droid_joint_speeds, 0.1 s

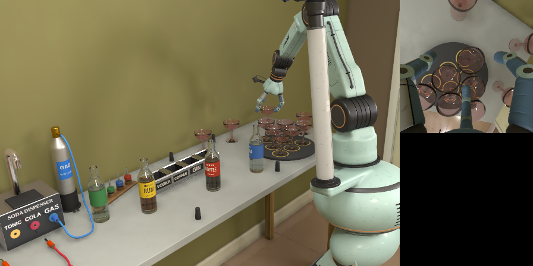R joints 16 19 107 20 28 54, 525 -120 196, 36 2 -93, 9 -100 1, 93, tips 0 -63 147, 52 30 147, -36 20 147. Torso joints 276. Base. Camera -843 1147 776, 79 -51 -35, -56 -83 -6

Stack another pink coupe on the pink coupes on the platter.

[-0.40, 0.31, -0.38, -0.50, -0.14, 1.46, 0.35, 0.000, 0.000, 0.000, 0.000, 0.000, 0.000, 0.000, 0.000, 0.000, 0.000, 0.000, 0.000, 0.00]
